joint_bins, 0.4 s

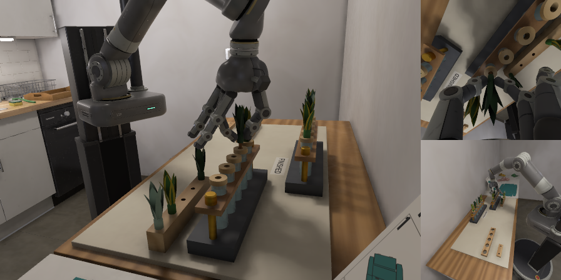R joints -22 42 -29 76 -4 88 78, 672 49 184, -13 3 -99, -39 -92 2, 12, tips 0 -18 175, 30 106 171, 0 16 178, -30 106 171. Torso joints 811. Camera 1143 -422 380, -74 60 -30, 64 77 -5

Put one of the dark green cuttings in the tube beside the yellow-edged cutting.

128 130 129 129 131 124 129 0 128 128 128 128 128 128 128 128 128 128 128 128 128
